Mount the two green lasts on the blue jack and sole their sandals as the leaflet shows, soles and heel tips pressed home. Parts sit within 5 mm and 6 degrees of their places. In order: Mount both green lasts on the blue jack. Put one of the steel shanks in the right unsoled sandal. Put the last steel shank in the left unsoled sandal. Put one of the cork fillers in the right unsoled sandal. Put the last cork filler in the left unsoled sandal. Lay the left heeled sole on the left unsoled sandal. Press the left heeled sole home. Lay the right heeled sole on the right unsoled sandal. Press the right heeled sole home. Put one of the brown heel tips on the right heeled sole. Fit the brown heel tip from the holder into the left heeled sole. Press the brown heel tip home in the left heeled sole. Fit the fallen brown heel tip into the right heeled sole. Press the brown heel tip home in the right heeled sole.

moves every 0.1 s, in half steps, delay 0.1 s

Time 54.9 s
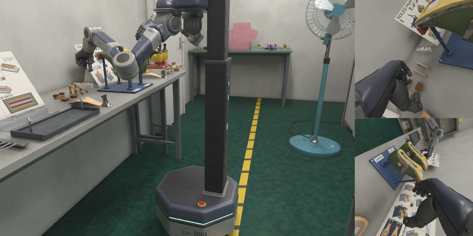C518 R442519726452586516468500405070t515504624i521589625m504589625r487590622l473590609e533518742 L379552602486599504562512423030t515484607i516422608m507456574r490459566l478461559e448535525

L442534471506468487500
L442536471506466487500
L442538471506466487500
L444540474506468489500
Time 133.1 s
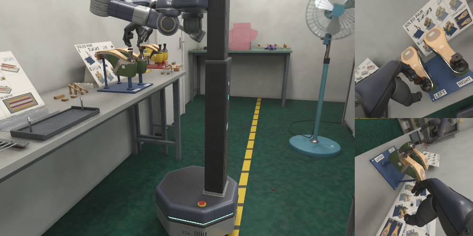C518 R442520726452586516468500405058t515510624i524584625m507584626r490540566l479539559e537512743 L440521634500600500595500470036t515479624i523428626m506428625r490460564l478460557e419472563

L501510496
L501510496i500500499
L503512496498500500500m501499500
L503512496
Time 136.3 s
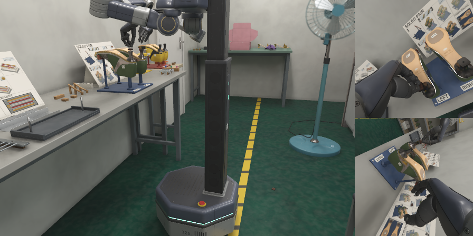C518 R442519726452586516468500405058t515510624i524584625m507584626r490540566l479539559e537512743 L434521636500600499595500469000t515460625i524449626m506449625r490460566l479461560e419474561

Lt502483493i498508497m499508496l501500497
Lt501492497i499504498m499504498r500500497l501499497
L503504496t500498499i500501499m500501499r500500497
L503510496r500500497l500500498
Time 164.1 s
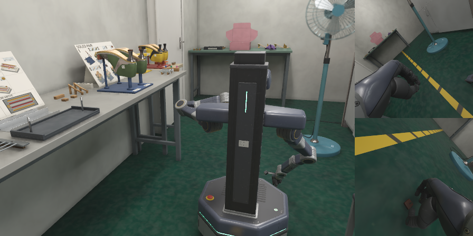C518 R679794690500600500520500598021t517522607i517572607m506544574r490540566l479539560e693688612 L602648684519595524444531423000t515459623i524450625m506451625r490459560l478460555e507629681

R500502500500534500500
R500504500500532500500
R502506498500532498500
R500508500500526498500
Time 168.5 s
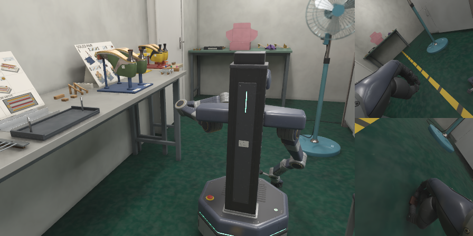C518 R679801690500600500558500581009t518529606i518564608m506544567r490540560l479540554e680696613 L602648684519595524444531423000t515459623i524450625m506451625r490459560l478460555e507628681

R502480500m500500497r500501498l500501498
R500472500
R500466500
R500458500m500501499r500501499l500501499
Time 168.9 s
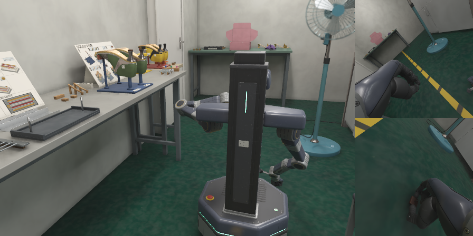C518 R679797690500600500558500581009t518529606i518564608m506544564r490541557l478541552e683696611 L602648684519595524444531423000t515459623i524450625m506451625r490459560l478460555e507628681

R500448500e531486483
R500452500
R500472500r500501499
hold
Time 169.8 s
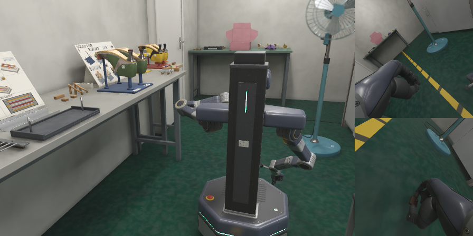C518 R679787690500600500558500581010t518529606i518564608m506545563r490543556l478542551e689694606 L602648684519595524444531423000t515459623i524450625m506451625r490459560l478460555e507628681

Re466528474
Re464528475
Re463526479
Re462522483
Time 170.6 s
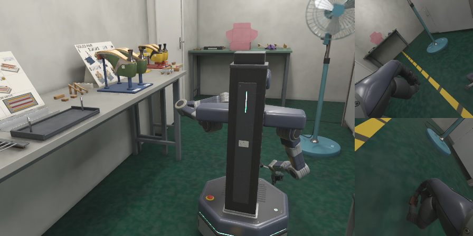C518 R679787690500600500558500581010t518529606i518564608m506545563r490543556l478542551e674704596 L602648684519595524444531423000t515459623i524450625m506451625r490459560l478460555e507628681

R505428485505488497500
R507404483505484495500
R507400481505484495500
R507400481505484495500
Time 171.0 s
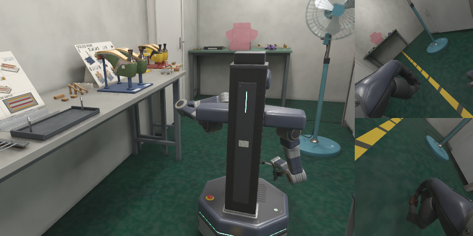C518 R680774687502600503552497585010t518529606i518564608m506545563r490543556l478542551e666708586 L602648684519595524444531423000t515459623i524450625m506451625r490459560l478460555e507628681

R507398481505484495500
R507400481505482495500e459504480
R507400481505482495500e468502488
R508400479505484495500e481502494
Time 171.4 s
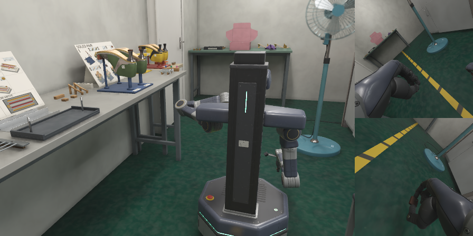C518 R682752684505600507542491591010t518530606i518564608m506545563r490543556l478542551e656710579 L602648684519595524444531423000t515459623i524450625m506451625r490459560l478460555e507628681

R506402479505484495500
R508402479505482495500
R507400481505482495500
R507400481505484495500
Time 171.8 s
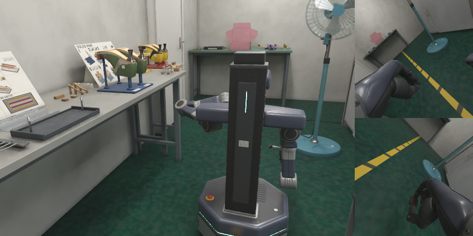C518 R684730680508599512529486595010t518530606i518564608m506545563r490543556l478542551e654710578 L602648684519595524444531423000t515459623i524450625m506451625r490459560l478460555e507629681

R507402481505484497500e590480498
R507402481505484497500e597472501
R507400481505484495500
R507400481505484495500
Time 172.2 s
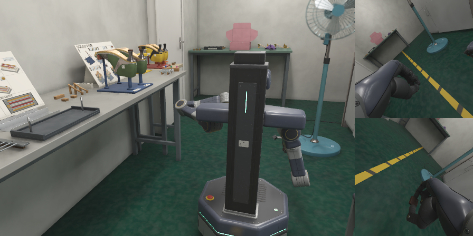C518 R685708676510598517517481597010t518530606i518564608m506545563r490543556l478542551e672706577 L602648684519595524444531423000t515459623i524450625m506451625r490459560l478460555e507628681

R507400481505484497500
R508400479505484497500
R510400479505484495500e582442517
R509400481505484495500e578436516
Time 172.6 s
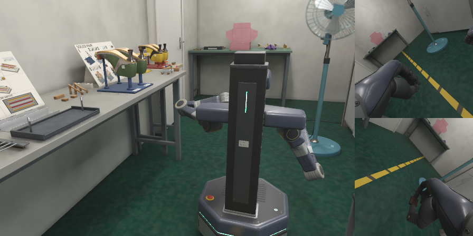C518 R687686672511597522504477597010t518530606i518564608m506545563r490543556l478542551e690697581 L602648684519595524444531423000t515459623i524450625m506451625r490459560l478460555e507629681

R507402481505484497500e570434519
R507402481505484497500e564432518
R507400481505482495500e563420509
R507400481505482495500e556420506
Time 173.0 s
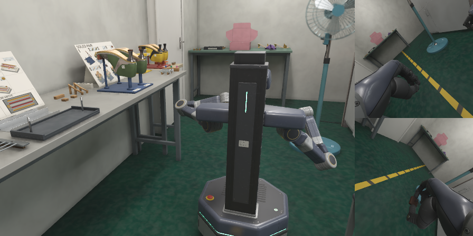C518 R689665668512596527492474596010t518530606i518564608m506545563r490543556l478542551e706682585 L602648684519595524444531423000t515459623i524450625m506451625r490459560l478460555e507629681

R508402479505484497500e543426510
R505430485504488499500e525450511
R501470494e509480504
hold
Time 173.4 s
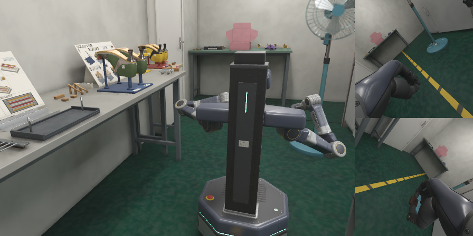C518 R691645664511594532480471594010t518530606i518564608m506545563r490543556l478542551e716667586 L602648684519595524444531423000t515459623i524450625m506451625r490459560l478460555e507628681

hold
hold
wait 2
R500502498
hold
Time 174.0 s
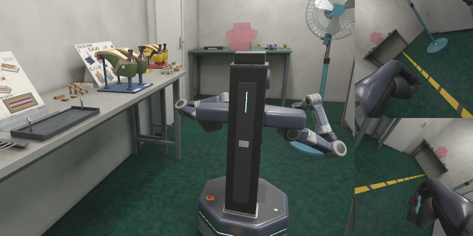C518 R691645664511594532480471593010t518530606i518564608m506545563r490543556l478542551e716667586 L602648684519595524444531423000t515459623i524450625m506451625r490459560l478460555e507628681

hold
Rt500504499i501493497
hold
hold
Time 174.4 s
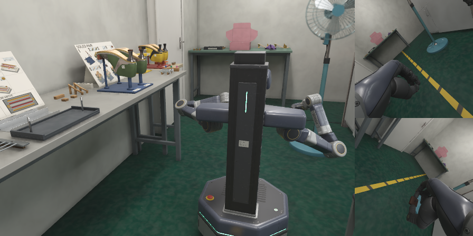C518 R691645664511594532480471593010t518529607i518563608m506545563r490543556l478542551e716667586 L602648684519595524444531423000t515459623i524450625m506451625r490459560l478460555e507628681

R500492500 L500492498
R500484500e502484500 L500484498e500484500
R498476498e500476500 L498476500e498476500
R498468498e498468500 L498468500e498470500
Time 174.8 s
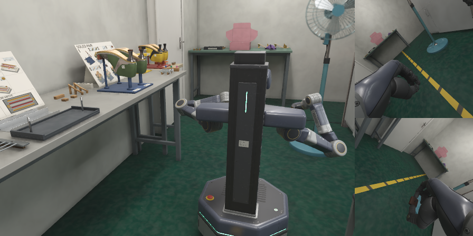C518 R691643664511594532480471593010t518529607i518563608m506545563r490543556l478542551e716665586 L602646684519595524444531423000t515459623i524450625m506451625r490459560l478460555e508627681

R498460498e500462502 L498462498e500464500
R500454500e501454504 L498454498e502458500
R500450500e503452505 L498450498e502456500
R498454498e502456502 L500454500e502458500
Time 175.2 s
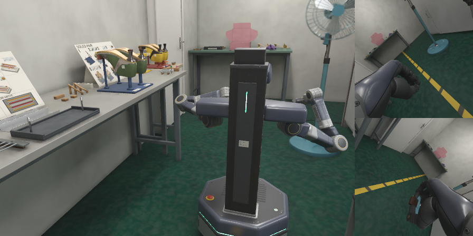C518 R691635664511594532480471593010t518529607i518563608m506545563r490543556l478542551e716657587 L602638684519595524444531423000t515459623i524450625m506451625r490459560l478460555e507619681

R498460498e500460500 L500460500e500462500
R498462500e500462500 L500462500e500462500
R500462500e500462500 L498462498e500464500
R500464498e498464500 L498464498e500464500
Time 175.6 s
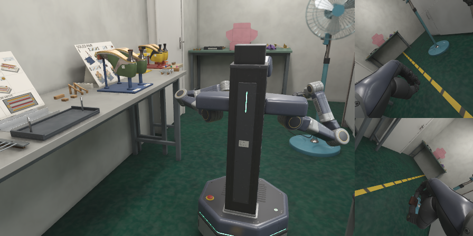C518 R691626664511594532480471593010t518529607i518563608m506545563r490543556l478542551e717648587 L602628684519595524444531423000t515459623i524450625m506451625r490459560l478460555e508610681

R498460498e500462502 L498462498e500462500
R498460498e500462502 L500460500e500462500
R498460500e500462502 L498460500e500464500
R500462500e498462500 L498462498e500464500
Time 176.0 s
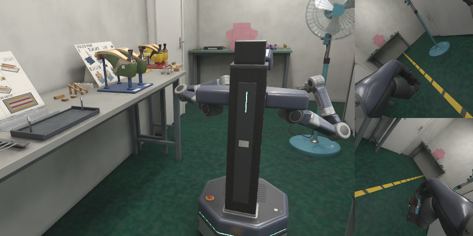C518 R691617664511594532480471593010t518529607i518563608m506545563r490543556l478542551e716639587 L602620684519595524444531423000t515459623i524450625m506451625r490459560l478460555e508601681

R500458498e500460500 L498458498e500460500
R498458498e500460500 L500458500e500460500
R498460498e500460500 L500460500e500460500
R498462500e500462500 L498462498e500462500
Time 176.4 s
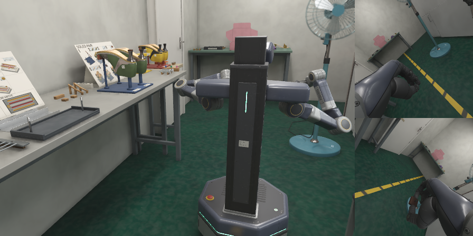C518 R691608664511594532480471593010t518529607i518563608m506545563r490543556l478542551e716631587 L602611684519595524444531423000t515459623i524450625m506451625r490459560l478460555e508593681

R500462500e500464502 L498462498e500464500
R500462498e500464502 L498462500e500464500
R498462498e500464500 L500464500e500464500
R498464498e498464500 L500464498e500464500
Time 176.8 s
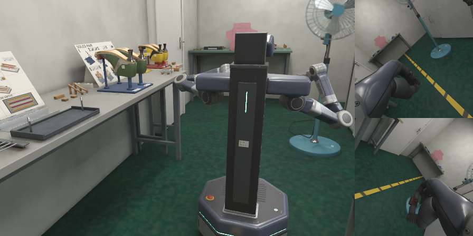C518 R691600664511594532480471593010t518529607i518563608m506545563r490543556l478542551e716622587 L602603684519595524444531423000t515459623i524450625m506451625r490459560l478460555e508584681

R498462500e500462500 L498462498e500464500
R498462500e500462500 L498462498e500464500
R498462498e500462502 L498462500e500464500
R500462498e500464502 L498464500e500464500
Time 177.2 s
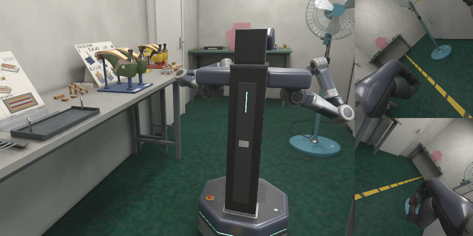C518 R691592664511594532480471593010t518529607i518563608m506545563r490543556l478542551e716614587 L602595684519595524444531423000t515459623i524450625m506451625r490459560l478460555e508576681

R500460498e500462502 L498462498e500464500
R498462498e500462500 L498462498e500464500
R498464498e500464500 L500464498e500464500
R498466500e500466502 L500464500e500466500
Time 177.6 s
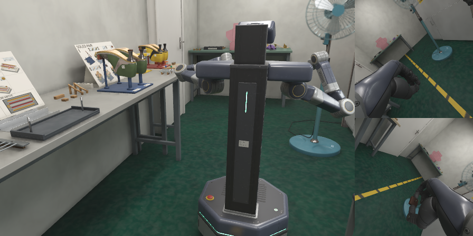C518 R691584664511594532480471593010t518529607i518563608m506545563r490543556l478542551e716606587 L602587684519595524444531423000t515459623i524450625m506451625r490459560l478460555e508568681

R500466500e498466502 L498466500e500468500
R498468500e496468499 L498470498e498468500
R498474498e494474497 L498476498e498470500
R498484498e496484497 L498482498e498482500
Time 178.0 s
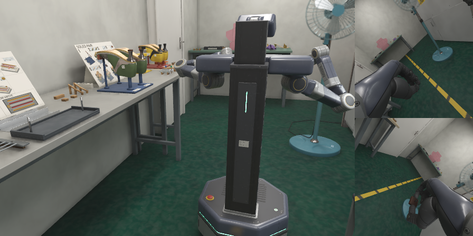C518 R691577664511594532480471593010t518529607i518563608m506545563r490543556l478542551e716599587 L602580684519595524444531423000t515459623i524450625m506451625r490459560l478460555e507561681

R500492498e498494500
hold
hold
hold
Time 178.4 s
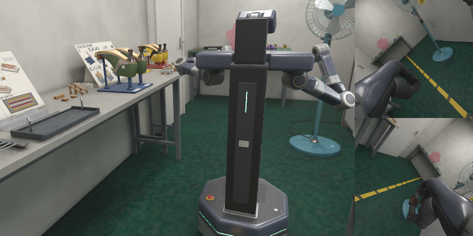C518 R691575664511594532480471593010t518529607i518563608m506545563r490543556l478542551e715597586 L602578684519595524444531423000t515459623i524450625m506451625r490459560l478460555e507558681

hold
R498494498 L498494498
R498486498e502486502 L500486500e500490500
R498478500e500478500 L500478500e500480500
R498470500e498470500 L498470498e500470500
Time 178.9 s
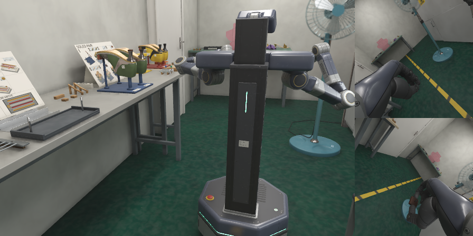C518 R691573664511594532480471593010t518529607i518563608m506545563r490543556l478542551e716596586 L602576684519595524444531423000t515459623i524450625m506451625r490459560l478460555e507557681

R498464498e498464500 L499464496e500464500
R498456498e502458502 L498456498e500460500
R498448498e505450507 L498448498e502456500
R498452498e503454505 L498452500e502460500
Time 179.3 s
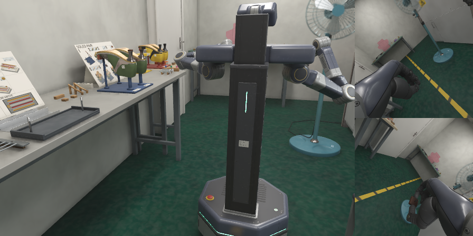C518 R691565664511594532480471593010t518529607i518563608m506545563r490543556l478542551e716588586 L602567684519595524444531423000t515459623i524450625m506451625r490459560l478460555e507549681

R498460498e500460502 L498460500e500462500
R498462498e500462500 L498462498e500462500
R498462500e500462502 L498462498e500464500
R500460500e500460502 L498460498e502464500
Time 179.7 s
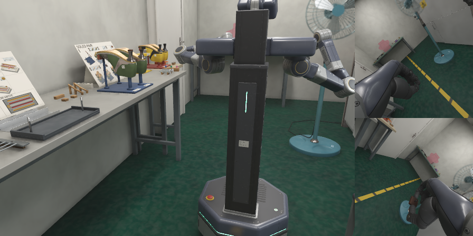C518 R691555664511594532480471593010t518529607i518563608m506545563r490543556l478542551e716579587 L602558684519595524444531423000t515459623i524450625m506451625r490459560l478460555e508540681

R500460498e500462500 L498462498e500462500
R498462498e500462500 L500462498e500462500
R498462498e500464502 L498462500e500464500
R498462498e500462502 L498462500e500464500
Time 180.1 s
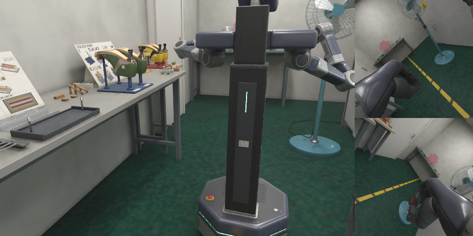C518 R691547664511594532480471593010t518529607i518563608m506545563r490543556l478542551e716570587 L602550684519595524444531423000t515459623i524450625m506451625r490459560l478460555e508532681

R498462498e500462502 L498462498e500464500
R498464498e500464500 L498464498e500466500
R498464498e500464502 L498464498e500466500
R498466498e498466502 L498466498e500468500
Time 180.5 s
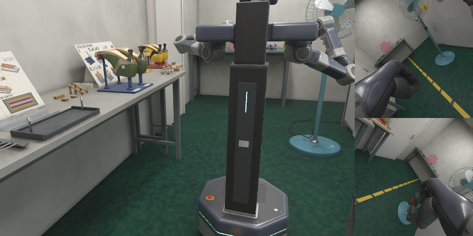C518 R691539664511594532480471593010t518529607i518563608m506545563r490543556l478542551e717562587 L602542684519595524444531423000t515459623i524450625m506451625r490459560l478460555e508524681

R498464500t499505498e498464502 L498464498e500466500
R498460500e500460502 L498460498e500462500
R498458498e500460502 L498460498e500462500
R498458498e500458502 L498458500e500460500
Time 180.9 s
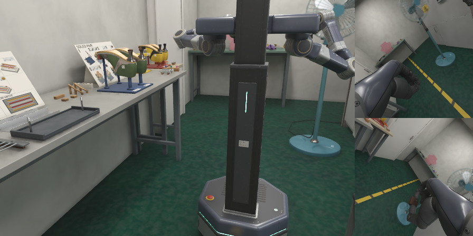C518 R691531664511594532480471593010t517529607i518563608m506545563r490543556l478542551e716554587 L602534684519595524444531423000t515459623i524450625m506451625r490459560l478460555e508516681

R498458498e500458500 L500458498e500460500
R500460498e500462500 L500462498e500462500
R500462498e500462502 L498462498e500464500
R498464498e498464502 L498464498e500466500
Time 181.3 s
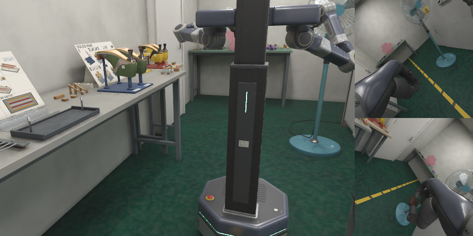C518 R691522664511594532480471593010t517529607i518563608m506545563r490543556l478542551e716545587 L602525684519595524444531423000t515459623i524450625m506451625r490459560l478460555e508507681

R498462498e498462500 L498462500e500464500
R498458498e500458502 L498458498e500460500
R498458498e502458502 L498458498e500460500
R498462498e500464502 L498464498e500464500
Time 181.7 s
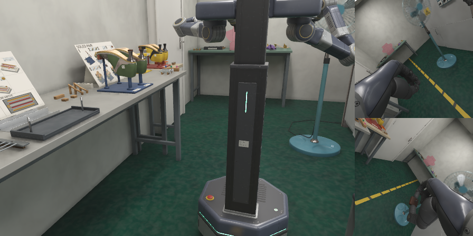C518 R691514664511594532480471593010t517529607i518563608m506545563r490543556l478542551e716537587 L602517684519595524444531423000t515459623i524450625m506451625r490459560l478460555e508499681

R498464498e498464500 L498464498e500466500
R498466500e496466499 L498466498e498466500
R498472500e494472497 L498472498e498470500
R498482498e496482497 L498482498e498480500
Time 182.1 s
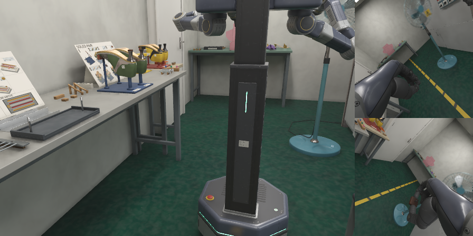C518 R691506664511594532480471593010t517529607i518563608m506545563r490543556l478542551e716529587 L602509684519595524444531423000t515459623i524450625m506451625r490459560l478460555e508491681

Re498492500 L498490498
R498496498
hold
hold
hold
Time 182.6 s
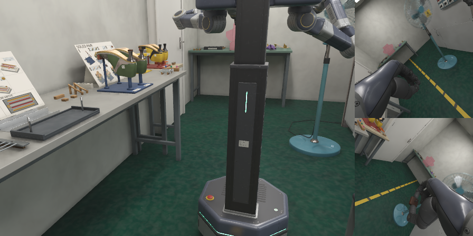C518 R691505664511594532480471593010t517529607i518563608m506545563r490543556l478542551e716527586 L602508684519595524444531423000t515459623i524450625m506451625r490459560l478460555e507488681

B500500501
B501501504
B503502511
B505504518
B507506525
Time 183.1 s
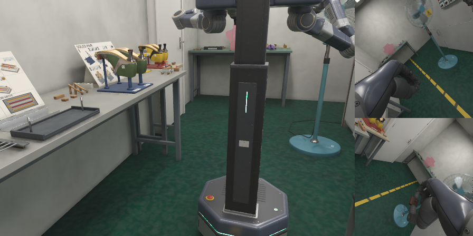C518 R690505666510594532478470593010t517529607i518563608m506545563r490543556l478542551e715527588 L600507684519595525445531422000t515459623i524450625m506451625r490459560l478460555e506488681

L496500501 B509508531
B511509537
B512510543
B513511549
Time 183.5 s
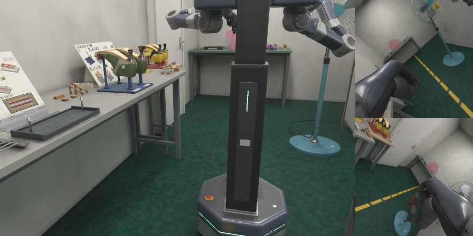C518 R680505679507594533470471591010t517529607i518563608m506545563r490543556l478542551e712527604 L589508690516595526453531417000t515459623i524450625m506451625r490459560l478460555e495488677

B514512554
B516514559
B518515564
B519516569
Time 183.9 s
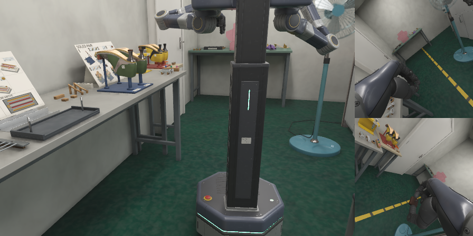C518 R660505700502594534456471585010t517529607i518563608m506545563r490543556l478542551e704527631 L569508695512595528467531411000t515459623i524450625m506451625r490459560l478460555e478488668

B519517572
B520519575
B521519578
Rt501505498i501494497 B521519581
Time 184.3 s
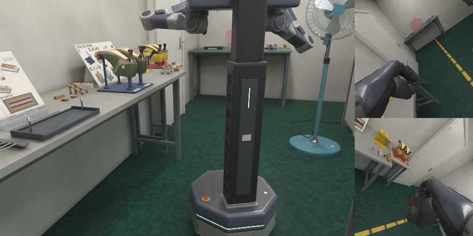C518 R628505723494594533438471573010t517529607i518563608m506545563r490543556l478542551e686527665 L540508698505595530487531406000t515459623i524450625m506451625r490459560l478460555e458488651

B521520582
B522521583
B523520584
B522520584
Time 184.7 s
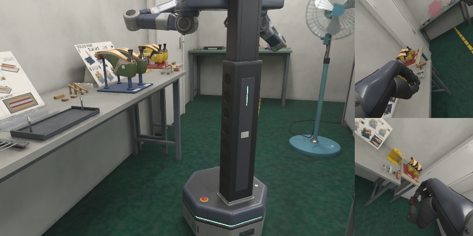C518 R587505739486594531422471555010t517529607i518563608m506545563r490543556l478542551e657527697 L508508693498595531511531405000t515459623i524450625m506451625r490459560l478460555e439488627

B522520584
B522520583
B522519581
B521519578
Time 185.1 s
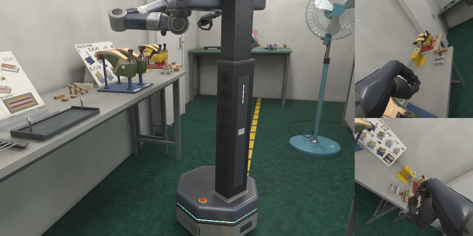C518 R541505744479594526411471534010t517529607i518563608m506545563r490543556l478542551e620527722 L476508680490595529534531411000t515459623i524450625m506451625r490459560l478460555e427488599

B520519576
B519518573
B519516570
B518515565
